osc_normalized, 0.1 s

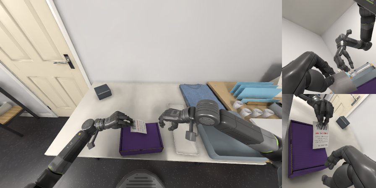R 333 -135 944, 0 0 -100, 58 82 0, 21, tips 15 29 124, 23 65 125, 7 65 125, -9 40 66, -22 39 60. L 350 56 944, 8 -92 -38, -4 37 -93, 0, tips 15 -41 124, 24 -51 126, 6 -53 125, -10 -42 56, -22 -42 51. Base. Head 0 41. Camera 88 0 1408, 73 0 -68, 0 -100 0

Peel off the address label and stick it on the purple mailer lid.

[0.002, -0.001, -0.001, 0.000, 0.000, 0.000, 0.58, 0.000, 0.000, 0.000, 0.000, 0.000, 0.000, 0.000, 0.000, 0.000, 0.000, 0.000, 0.000, 0.000, 0.000, 0.000, -0.031, -0.021, -0.002, 0.004, 0.008, -0.051, 1.00, 0.000, 0.000, 0.000, 0.000, 0.000, 0.000, 0.000, 0.000, 0.000, 0.000, 0.000, 0.000, 0.000, 0.000, 0.000, 0.000, 0.000, 0.000, 0.000, 0.000]
